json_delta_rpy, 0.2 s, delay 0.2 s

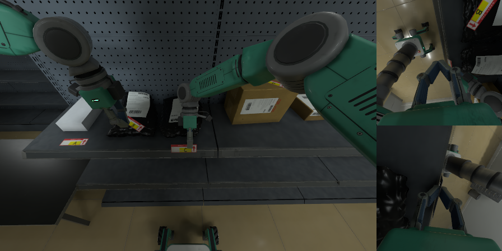R 452 -6 7, -53 -1 -85, -85 -1 53, 1. L 409 198 182, 0 -14 -99, 100 1 0, 0. Base. Head 0 45. Camera 126 3 458, 70 0 -71, 0 -100 0

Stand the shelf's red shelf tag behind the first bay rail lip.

{"right": {"position": {"x": -0.6, "y": 0.0, "z": -0.6}, "grip": 0.13}}
